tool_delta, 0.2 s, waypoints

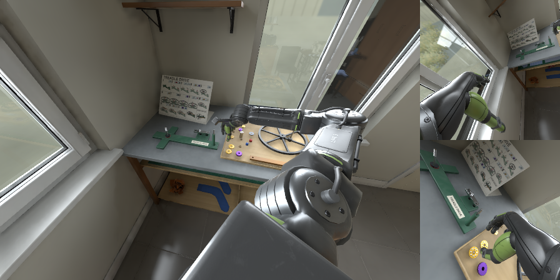R 88 489 576, 1 100 1, -23 -1 97, 42, tips 15 19 124, 24 76 125, 6 76 125, -10 40 66, -21 39 59. L -319 116 -160, -10 97 24, 35 26 -90, 96, tips 15 12 123, 21 -106 124, 4 -106 125, -13 -107 122, -28 -104 102. Base. Head -48 42. Camera 616, 0 67 74, 100 0 0

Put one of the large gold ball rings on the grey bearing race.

R491485542500500500501t500500500i500500500m500500500r500500500l500500500 L500500500500500500500 B500500500
